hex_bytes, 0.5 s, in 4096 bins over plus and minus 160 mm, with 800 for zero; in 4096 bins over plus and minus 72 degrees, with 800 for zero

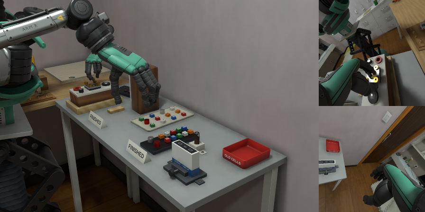R -67 302 767, 1 100 -1, 98 -1 -19, 60, tips 15 9 124, 21 84 125, 4 84 125, -12 85 122, -27 87 109. L -320 515 1614, -1 100 0, 50 0 87, 24, tips 15 -27 125, 24 -66 126, 6 -67 125, -10 -39 65, -22 -39 58. Base. Camera 645, -1 39 92, 100 3 0

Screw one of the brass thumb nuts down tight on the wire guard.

8008008008008008005EC8008008008008008008008008008008008008008008008117F37FF8058051B4BF68008008008008008008008008008007F4802800800800800800800
